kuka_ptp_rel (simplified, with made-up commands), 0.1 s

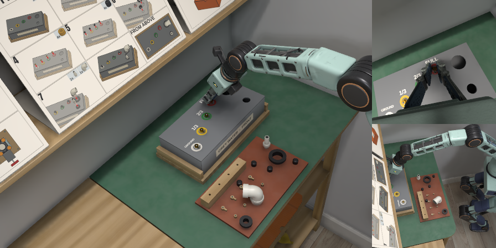R joints -20 42 -7 70 3 37 3, 754 196 918, 52 10 -85, 20 -98 1, 17. Torso joints 230. Base. Camera -160 704 1871, 64 -28 -71, -49 -87 -10

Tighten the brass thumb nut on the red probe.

PTP_REL {A1 6.14, A2 1.65, A3 6.98, A4 -2.36, A5 1.87, A6 3.04, A7 -13.33}
